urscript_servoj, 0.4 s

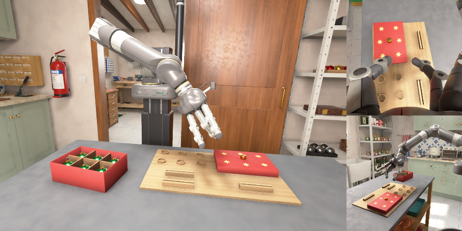R joints 22 66 69 105 133 -31 -106, 561 413 159, 6 64 -77, 100 -7 2, 49, tips 0 -43 176, 30 125 157, 0 29 178, -30 125 157. Torso joints 855. Camera 1202 390 370, -95 -20 -24, -21 98 3
servoj([0.3889, 1.1587, 1.2102, 1.8279, 2.3245, -0.5465, -1.8527])
rq_move(174)
set_thumb([0.000, -0.043, 0.176])
set_index([0.030, 0.125, 0.157])
set_middle([0.000, 0.029, 0.178])
set_ring([-0.030, 0.125, 0.157])
set_torso([0.855])

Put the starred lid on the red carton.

servoj([0.2654, 1.3280, 1.2185, 1.7677, 2.2589, -0.4553, -1.9555])
rq_move(198)
set_thumb([0.000, -0.034, 0.176])
set_index([0.030, 0.124, 0.157])
set_middle([0.000, 0.023, 0.177])
set_ring([-0.030, 0.123, 0.158])
